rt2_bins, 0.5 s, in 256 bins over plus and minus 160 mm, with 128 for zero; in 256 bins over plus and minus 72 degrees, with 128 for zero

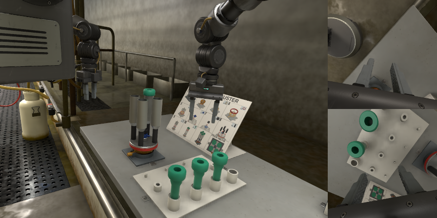R 538 -285 237, 0 0 -100, -36 93 0, 64. L 500 261 214, 0 0 -100, 99 11 0, 35. Base. Camera -111 -530 460, 81 51 -29, 55 -83 7

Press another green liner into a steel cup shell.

0 115 70 72 128 128 128 106 128 128 128 128 128 128 174 128 128 128
